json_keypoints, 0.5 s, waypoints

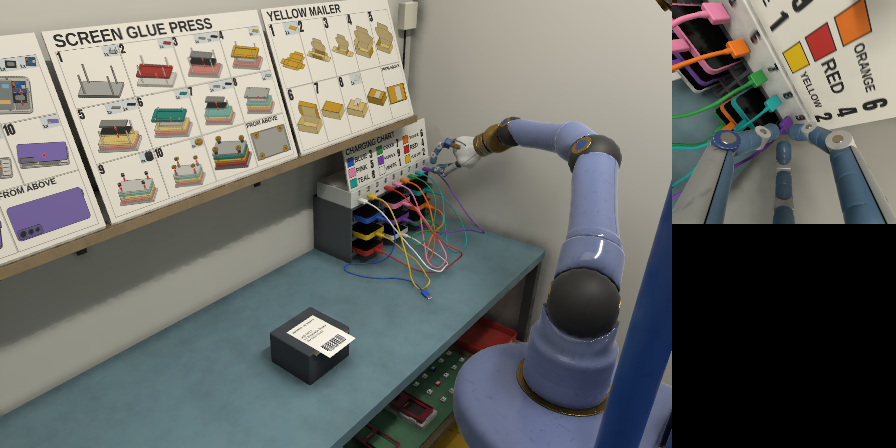R 630 -483 200, 83 1 -56, 29 -86 42, 13, tips 0 -15 145, 12 7 145, -12 7 145. Base. Camera -129 827 759, 59 -67 -45, -75 -66 0
{"arm": {"points": [530.6, -483.4, 267.4, 625.1, -468.5, 193.1, 634.6, -496.8, 206.8], "thumb": [0.0, -14.9, 145.4], "index": [12.3, 7.2, 144.6], "middle": [-12.4, 6.9, 145.0]}, "base": [0.0, 0.0, 0.000]}

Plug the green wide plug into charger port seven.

{"arm": {"points": [539.1, -397.5, 279.0, 629.5, -381.6, 199.6, 640.6, -413.0, 214.2], "thumb": [0.0, -16.1, 146.4], "index": [14.3, 8.4, 146.5], "middle": [-14.3, 8.3, 146.9]}}
